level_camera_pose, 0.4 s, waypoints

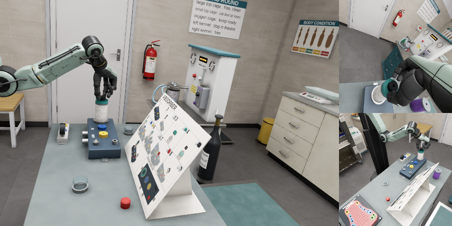R -269 345 1098, 0 100 0, 31 0 95, 46, tips 20 23 149, 30 88 150, 8 88 150, -13 49 80. Base. Camera 524, 5 33 94, 99 -15 0
R433586525500600500531500595046t500500500i500500500m500500500r500500500 B500500500

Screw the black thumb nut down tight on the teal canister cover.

R433586527500600500531500595046t499501500r500500499
